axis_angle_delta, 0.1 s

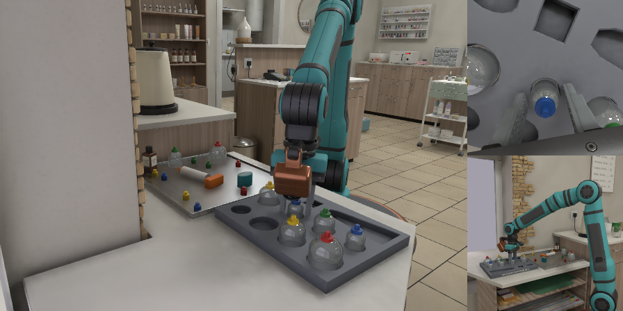R 497 432 762, 0 0 -100, -74 67 0, 44. Camera 903 1016 1096, -38 -87 -30, -92 40 2

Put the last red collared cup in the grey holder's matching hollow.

position: 0.0 0.0 1.5; rotation: 0.51 -0.65 -0.56 0.1
